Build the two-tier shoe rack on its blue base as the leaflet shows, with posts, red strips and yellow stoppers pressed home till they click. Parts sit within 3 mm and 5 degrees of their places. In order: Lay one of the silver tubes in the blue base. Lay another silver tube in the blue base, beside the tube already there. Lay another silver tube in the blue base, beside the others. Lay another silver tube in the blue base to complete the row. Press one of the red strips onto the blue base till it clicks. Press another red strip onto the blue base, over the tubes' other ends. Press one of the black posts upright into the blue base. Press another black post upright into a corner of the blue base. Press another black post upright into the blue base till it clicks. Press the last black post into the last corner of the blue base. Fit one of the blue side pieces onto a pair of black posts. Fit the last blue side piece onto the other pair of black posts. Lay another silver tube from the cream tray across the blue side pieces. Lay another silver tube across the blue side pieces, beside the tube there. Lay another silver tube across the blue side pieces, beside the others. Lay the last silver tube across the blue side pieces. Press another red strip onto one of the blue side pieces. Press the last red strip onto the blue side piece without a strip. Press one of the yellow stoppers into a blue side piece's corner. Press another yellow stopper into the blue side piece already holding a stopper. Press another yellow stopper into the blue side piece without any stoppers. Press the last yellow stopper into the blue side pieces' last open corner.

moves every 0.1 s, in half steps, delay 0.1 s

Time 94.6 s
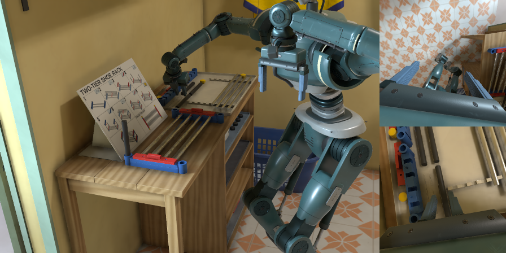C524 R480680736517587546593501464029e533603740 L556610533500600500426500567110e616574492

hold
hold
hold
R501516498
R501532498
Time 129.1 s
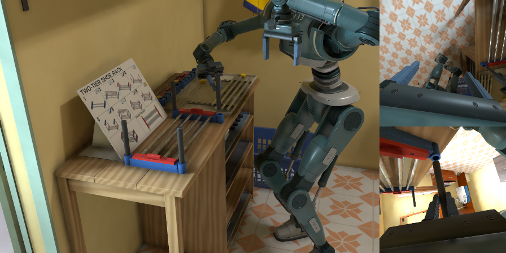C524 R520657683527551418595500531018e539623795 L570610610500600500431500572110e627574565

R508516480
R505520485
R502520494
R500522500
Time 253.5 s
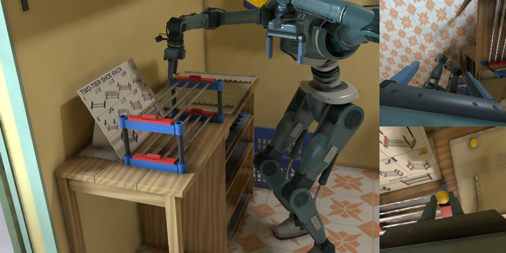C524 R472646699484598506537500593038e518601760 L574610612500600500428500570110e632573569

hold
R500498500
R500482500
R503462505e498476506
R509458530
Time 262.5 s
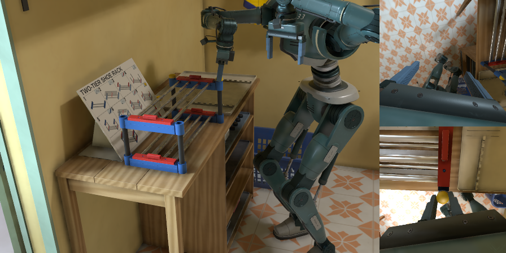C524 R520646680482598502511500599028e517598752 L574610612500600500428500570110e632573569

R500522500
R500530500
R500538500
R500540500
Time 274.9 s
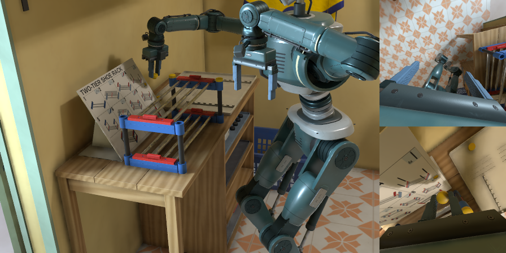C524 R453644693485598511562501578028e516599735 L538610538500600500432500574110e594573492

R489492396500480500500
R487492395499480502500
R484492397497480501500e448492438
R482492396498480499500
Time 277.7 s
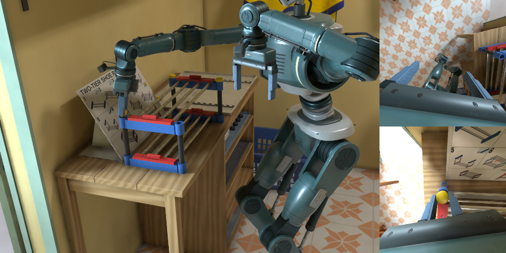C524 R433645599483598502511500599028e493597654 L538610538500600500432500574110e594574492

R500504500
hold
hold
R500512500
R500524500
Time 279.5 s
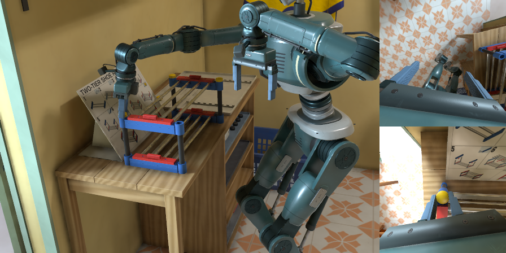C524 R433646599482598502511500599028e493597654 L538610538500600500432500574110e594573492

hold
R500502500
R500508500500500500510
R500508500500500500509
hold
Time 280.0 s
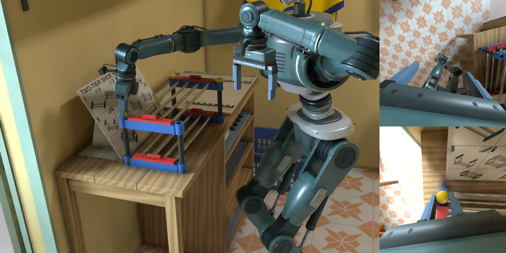C524 R433647599482598502511500599037e493598654 L538610538500600500432500574110e594573492

R500500500
R500496500
R500478500
R503462505
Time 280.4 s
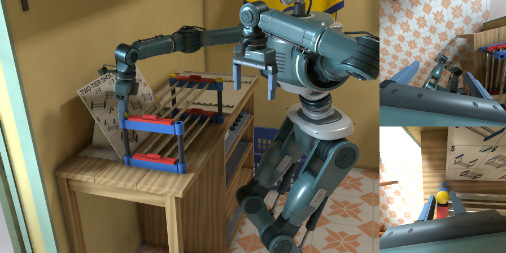C524 R433645599482598502511500599037e493597654 L538610538500600500432500574110e594573492

R510460535
R518468569
R525484594500506500500e484496619
R530498604500512500500
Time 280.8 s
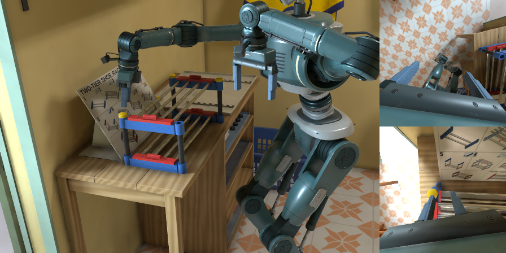C524 R436638612482598502513501599037e490594671 L538610538500600500432500574110e594574492

R534506607501516498500
R534510607501516498500
R532514606501516498500
R532516606501516498500
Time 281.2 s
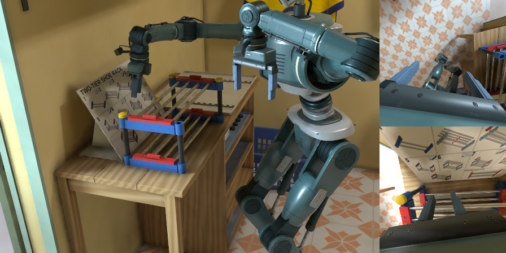C524 R443640635482598504525501597037e492597696 L538610538500600500432500574110e594574492

R530516606501514498500
R529516608501514498500e542504593
R527514607501516498500e548500588
R525514606500516500500
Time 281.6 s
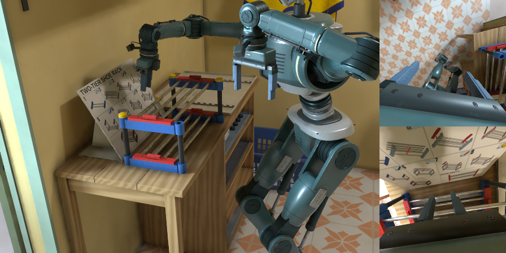C524 R450643662483598506537501593037e501599717 L538610538500600500432500574110e594574492

R522516605500514500500
R519514607501514498500
R519514607501516498500
R517514608500516500500
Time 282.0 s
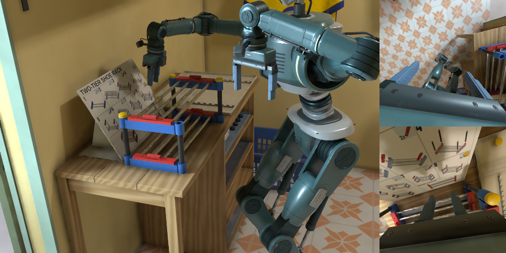C524 R454646683484598508546501589037e514600733 L538610538500600500432500574110e594574492

R512514609500514500500
R508514609501514498500
R504514608501516498500
R500514607502516501500
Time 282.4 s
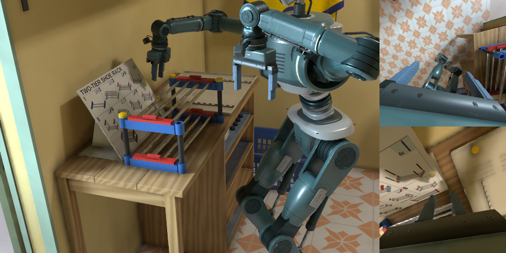C524 R456649707485598509556501583037e527600743 L538610538500600500432500574110e594574492

R496514608502514501500
R489516608500514500500
R488526605500516500500
R487536601500516500500
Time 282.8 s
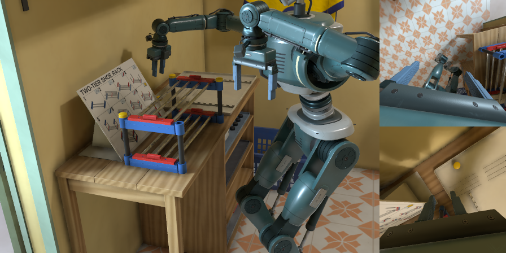C524 R454653731487598511565500576037e534600747 L538610538500600500432500574110e594574492

R488552591502516501500
R490568579502514501500
R494584559500514500500e487506496
R496590541499514502500
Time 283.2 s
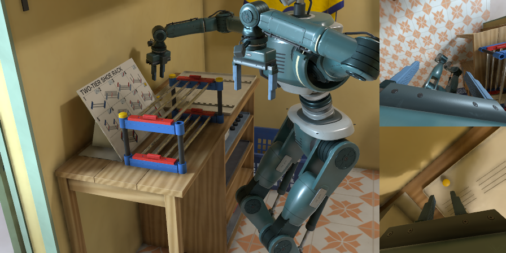C524 R452668749489599512574500568037e533602746 L538610538500600500432500574110e594574492

R495572522501510503500
R500554506502508501500
R500526500
R500508500
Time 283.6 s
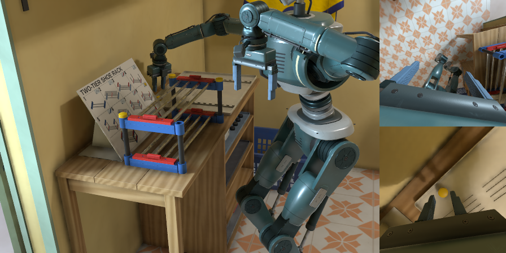C524 R452680752488598514578500563037e530604745 L538610538500600500432500574110e594573492

hold
hold
R500514500
R498528499
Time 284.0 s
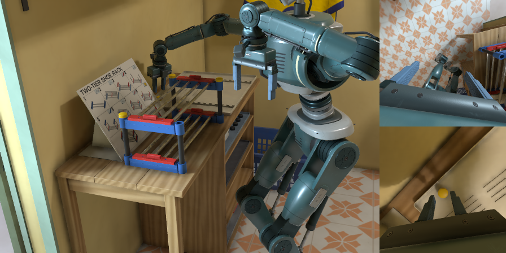C524 R452681752488598514578500563037e530605744 L538610538500600500432500574110e594573492

R499534497
R501532498
R500526500
R500522500
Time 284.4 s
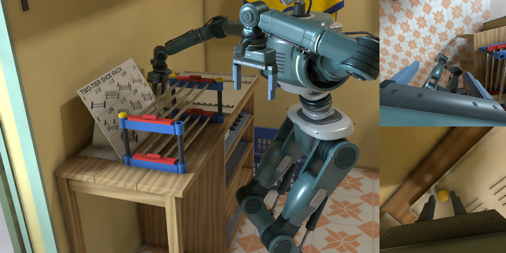C524 R452688752488598514578500563037e528607743 L538610538500600500432500574110e594573492

R502514501
hold
R500500500
R500500500500500500483
hold
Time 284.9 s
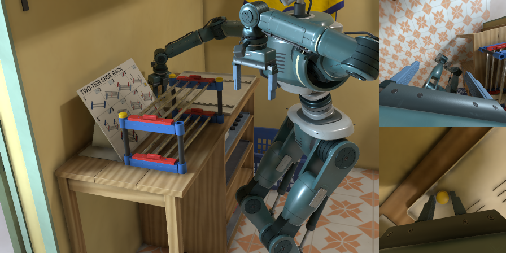C524 R452690752488598514578500563036e528607743 L538610538500600500432500574110e594573492

hold
hold
hold
hold
R500480500
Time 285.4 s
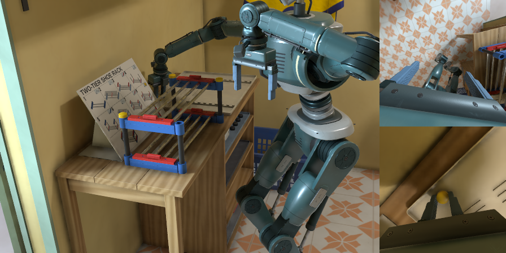C524 R452690752488598514578500563028e528607743 L538610538500600500432500574110e594573492

R500456500
R500432500
R498416499
R501404496
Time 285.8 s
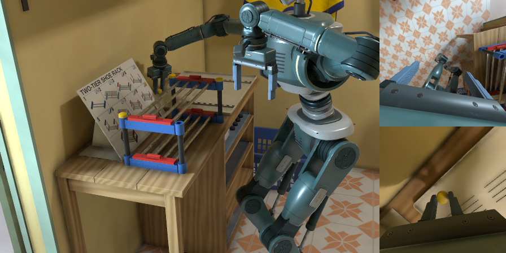C524 R452676752488598514578500563028e531604745 L538610538500600500432500574110e594573492

R500398492
R503400484
R505402472
R509408457
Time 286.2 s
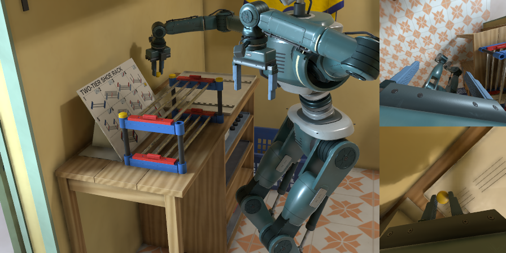C524 R453654748488598514578501563028e534600747 L538610538500600500432500574110e594573492

R512416443501498498500
R514432427499494497500
R516448415498492499500
R519462407500490500500
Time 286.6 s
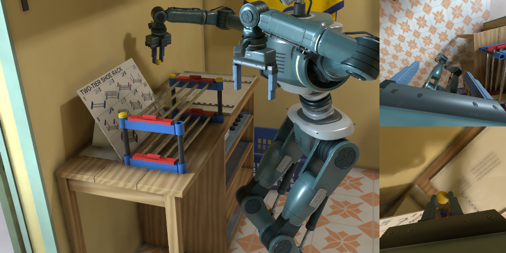C524 R456637730487598513575501566028e533598746 L538610538500600500432500574110e594573492

R520476402500490500500e483490493 Le500500500
R521488400498490499500
R522496398498490499500
R522502398501490498500
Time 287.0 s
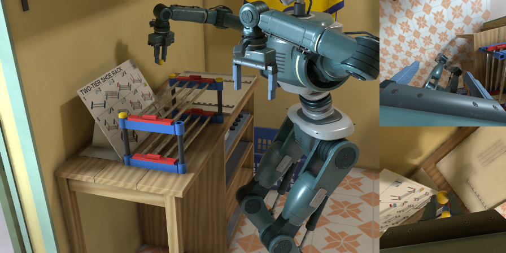C524 R461634710486598512570501571028e529597744 L538610538500600500432500574110e594573492

R522504398501490498500
R522504398498490499500
R522502398498490499500
R520502397500490500500e450496459
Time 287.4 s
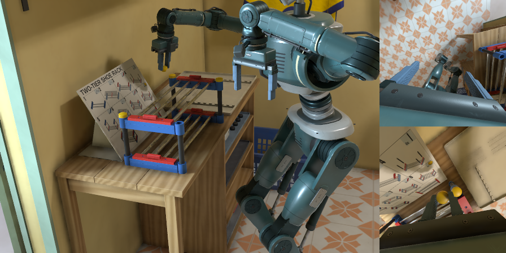C524 R466635687486598511564500577028e519597738 L538610538500600500432500574110e594573492

R519504399500490500500e451492457
R522502398498490499500
R522502398498490499500
R522502398500490500500
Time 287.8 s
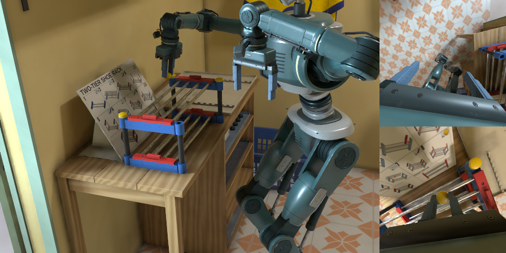C524 R470636664485598510558500581028e507596726 L538610538500600500432500574110e594573492

R522502398500490500500
R521502400498490499500e453492422
R519502399498490499500e459476422
R520502397499490502500e463474417
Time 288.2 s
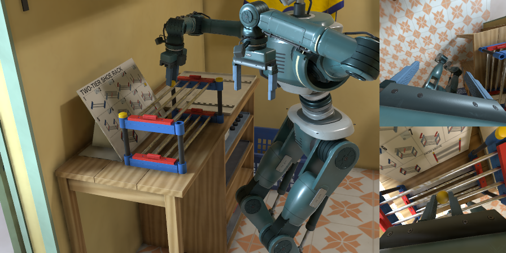C524 R475636641485598509552500585028e497594709 L538610538500600500432500574110e594574492

R522502398499490502500e467484410
R521504400500492500500
R521502400498490499500
R522502398498490499500
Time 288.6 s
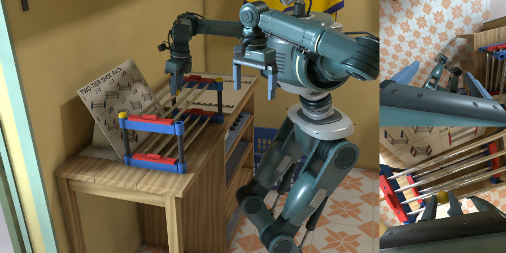C524 R480637619484598508545500589028e491592689 L538610538500600500432500574110e594573492

R522502398500490500500
R521502400500490500500
R519502407497490501500
R514502427497494501500
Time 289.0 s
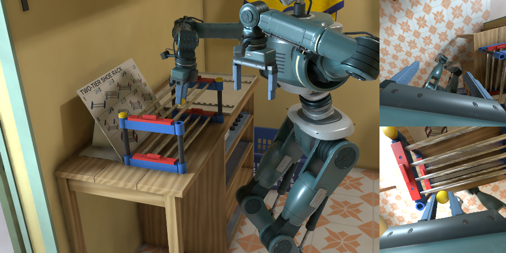C524 R484637597484598507539500592028e490592667 L538610538500600500432500574110e594573492

R511502451500496500500e507494456
R505500476e505492478
hold
hold
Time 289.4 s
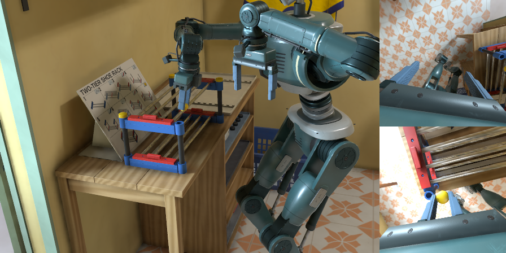C524 R486637590483598506537500593028e491591661 L538610538500600500432500574110e594573492

hold
R500500500
R495502488
R489502469
R484508457
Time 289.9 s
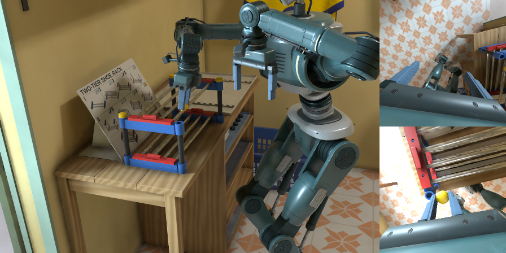C524 R485637588484598506537500593028e492591658 L538610538500600500432500574110e594573492

R483516455
R485522466497500501500
R493524483
R497526495
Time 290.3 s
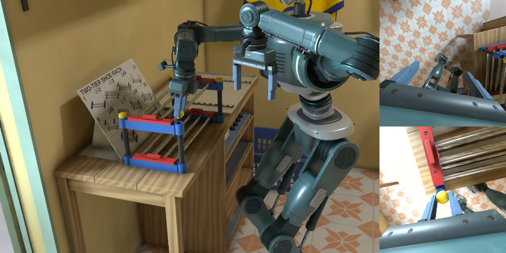C524 R482641580483598506537501593028e494593651 L538610538500600500432500574110e594573492

R500524500
R500518500
hold
hold
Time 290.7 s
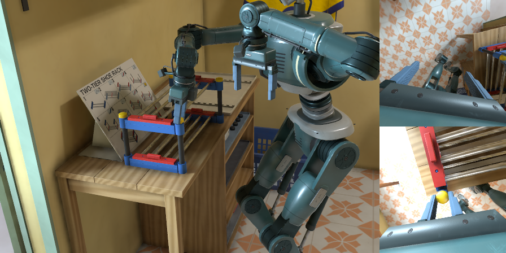C524 R482646580483598506537501593028e494596651 L538610538500600500432500574110e594573492

hold
R500512500
R500522500
R500530500
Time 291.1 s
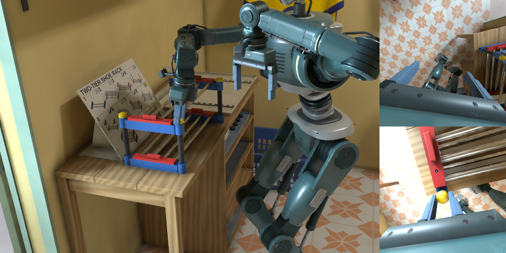C524 R482646580483598506537501593028e494596651 L538610538500600500432500574110e594573492

R500536500
R500538500
hold
hold
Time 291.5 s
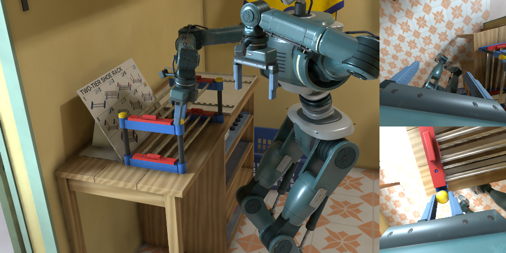C524 R482646580482598505537502593028e494596651 L539610538500600500432500574110e594573492

R499524502
R499510502
R500500500
R500494500
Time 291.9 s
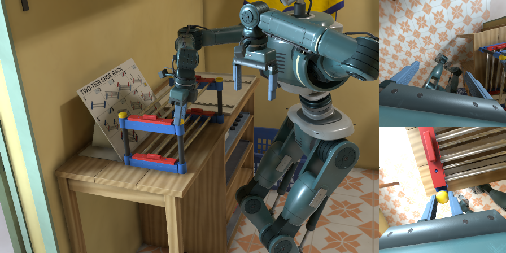C524 R482646580483598506537501593028e494596651 L538610538500600500432500574110e594574492

R500492500
hold
hold
hold
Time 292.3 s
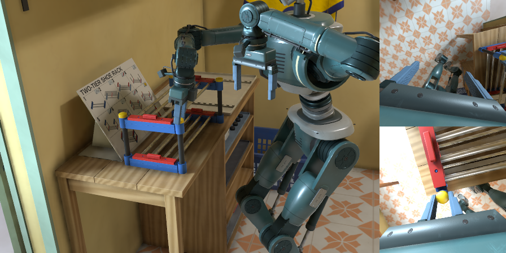C524 R482646580484598506537501593028e494596651 L538610538500600500432500574110e594573492

R500504500
R500508500500498500510
R500506500500498500509
hold
hold
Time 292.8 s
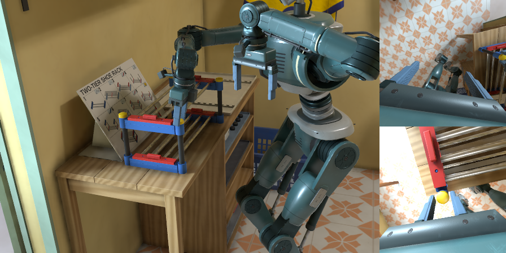C524 R482647580483598505536501593037e494596651 L538610538500600500432500574110e594573492

R500498500500500500540
R500480500500500500540e501480496
R501460503500500500540
R505438506500500500540
R506422514500500500540
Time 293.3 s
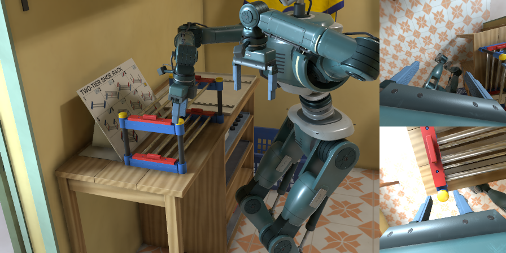C524 R482640580483598506536501593061e494591652 L538610538500600500432500574110e594574492

R511420533500500500540
R517428547500500500535e497444543
R517450547e498448546
R515472538e499464535
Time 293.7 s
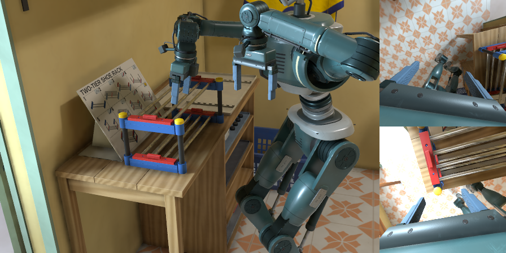C524 R485624588483598505536502593097e493581660 L538610538500600500432500574110e594574492

R509490519e500482519
R503498505
hold
hold
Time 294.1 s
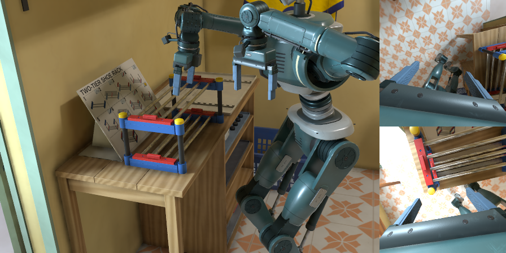C524 R487622591483598505536501593110e493578663 L538610538500600500432500574110e594573492

hold
hold
hold
hold
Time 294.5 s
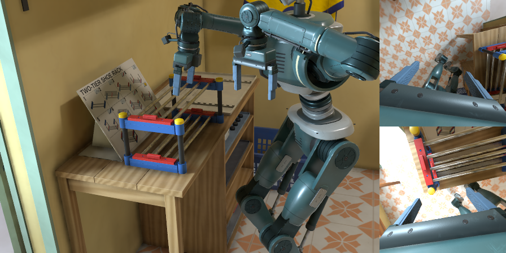C524 R487622591483598505536501593110e493578663 L538610538500600500432500574110e594573492

hold
hold
hold
hold
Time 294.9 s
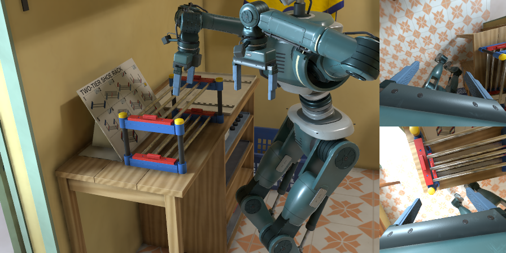C524 R487622591483598505536501593110e493578663 L538610538500600500432500574110e594573492

done
